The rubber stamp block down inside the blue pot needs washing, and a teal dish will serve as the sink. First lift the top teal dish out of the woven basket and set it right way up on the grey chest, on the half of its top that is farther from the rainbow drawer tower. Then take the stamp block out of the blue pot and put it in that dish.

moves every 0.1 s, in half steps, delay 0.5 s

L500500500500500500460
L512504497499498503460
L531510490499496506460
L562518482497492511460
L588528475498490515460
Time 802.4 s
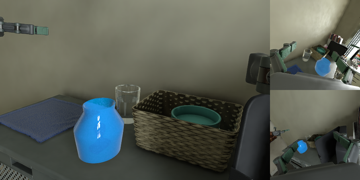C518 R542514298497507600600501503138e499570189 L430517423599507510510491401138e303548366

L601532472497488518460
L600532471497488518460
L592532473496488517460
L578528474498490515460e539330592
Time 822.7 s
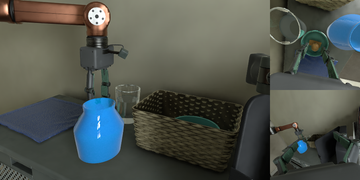C518 R543514298497507600600501503138e498570189 L472570419500600500451500413055e384500413

L464440466527500471500
L472452470521500477500
L481468481514500484500
L491484489
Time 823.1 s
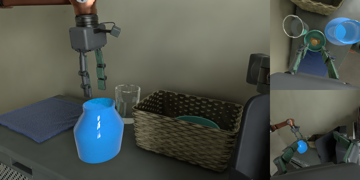C518 R543514298497507600600501503138e498570189 L468554415512598512452517414055e371492415

L496494498
hold
hold
hold
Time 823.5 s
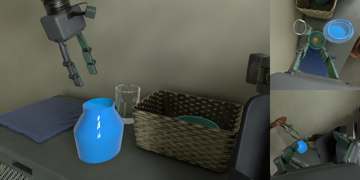C518 R542514298497507600600501503138e498570189 L462543409529591528457539419055e359487414

hold
hold
hold
hold
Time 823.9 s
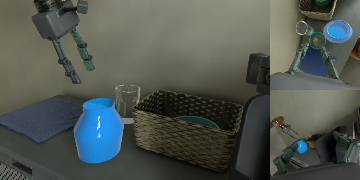C518 R543514298497507600600501503138e498570189 L462543409531591529457541419055e358487413

hold
hold
hold
hold
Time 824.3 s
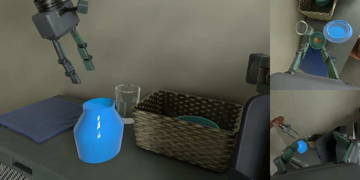C518 R543514298497507600600501503138e498570189 L462543409530591529457540419055e358487413

hold
hold
hold
hold
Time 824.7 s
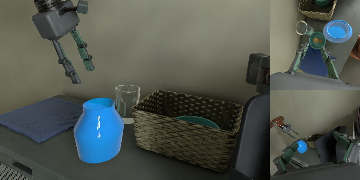C518 R543514298497507600600501503138e498570189 L462543409530591529457540419055e358487413

done
